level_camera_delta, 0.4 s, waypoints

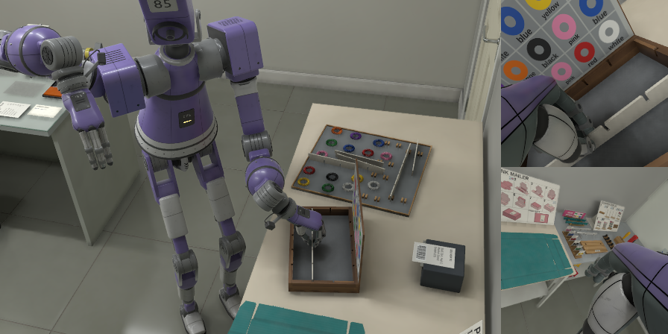R -389 826 1081, 0 100 0, 43 0 -90, 96, tips 15 -12 123, 21 106 124, 4 106 125, -13 107 122. L 110 1354 1254, 11 99 5, -99 11 9, 0, tips 15 -41 124, 23 -53 125, 6 -53 125, -11 -43 55. Base. Camera 1397, -4 64 77, 100 6 0

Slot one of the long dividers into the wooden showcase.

R500499500 L500506500500500500500t502483493i498510496m499508495r500500500
